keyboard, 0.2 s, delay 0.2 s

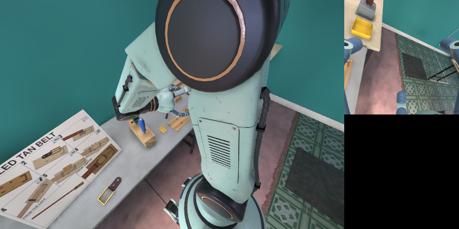R 63 368 402, 83 27 48, 51 -6 -86, 121, tips 0 -69 147, 59 34 147, -59 34 147. Base. Head -47 50. Camera 714, 0 77 64, 100 0 0

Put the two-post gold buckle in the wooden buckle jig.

> a27 f37 s25 k7 j6 x30 thumb 0 4 0 index -6 -4 0 middle 6 -4 0
